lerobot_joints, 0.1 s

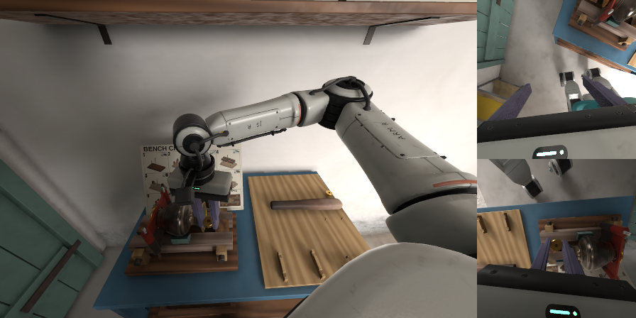R joints 105 35 -101 112 -79 84 -61, 400 -118 213, 0 0 -100, 68 73 0, 29. L joints 121 60 -86 128 -58 104 -107, 300 230 348, 0 0 -100, 0 -100 0, 128. Torso joints 353. Base. Head -33 35. Camera 144 -48 599, 68 -45 -58, -54 -84 0
{"right_j1.pos": 105.1, "right_j2.pos": 34.7, "right_j3.pos": -100.8, "right_j4.pos": 112.3, "right_j5.pos": -79.2, "right_j6.pos": 83.7, "right_j7.pos": -61.1, "right_grip.pos": 22, "left_j1.pos": 120.6, "left_j2.pos": 60.3, "left_j3.pos": -86.0, "left_j4.pos": 128.4, "left_j5.pos": -58.4, "left_j6.pos": 103.7, "left_j7.pos": -107.4, "left_grip.pos": 100, "t1.pos": 352.5, "forward.pos": 0.0, "left.pos": 0.0, "turn_left.pos": 0.0, "pan.pos": -33.0, "tilt.pos": 35.2}

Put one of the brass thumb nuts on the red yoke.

{"right_j1.pos": 104.9, "right_j2.pos": 29.8, "right_j3.pos": -98.3, "right_j4.pos": 107.3, "right_j5.pos": -78.0, "right_j6.pos": 85.3, "right_j7.pos": -75.6, "right_grip.pos": 0, "left_j1.pos": 120.5, "left_j2.pos": 60.3, "left_j3.pos": -86.0, "left_j4.pos": 128.4, "left_j5.pos": -58.5, "left_j6.pos": 103.6, "left_j7.pos": -107.4, "left_grip.pos": 100, "t1.pos": 353.0, "forward.pos": 0.0, "left.pos": 0.0, "turn_left.pos": 0.0, "pan.pos": -33.0, "tilt.pos": 35.2}
